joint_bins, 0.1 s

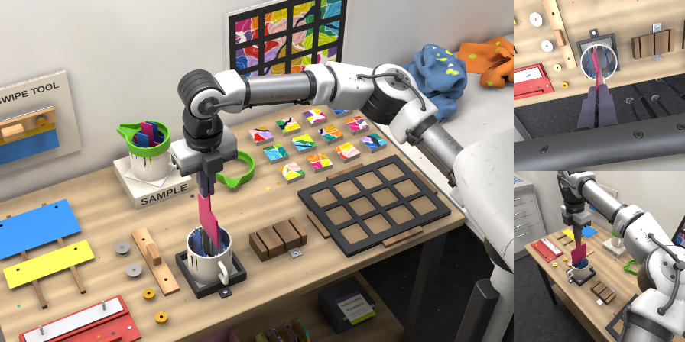R joints -15 109 -82 76 -73 102 -94, 566 475 1063, 1 0 -100, 15 -99 0, 2. Torso joints 600. Camera -417 731 2061, 69 -25 -68, -34 -94 1

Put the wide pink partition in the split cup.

128 127 128 129 128 127 128 6 128
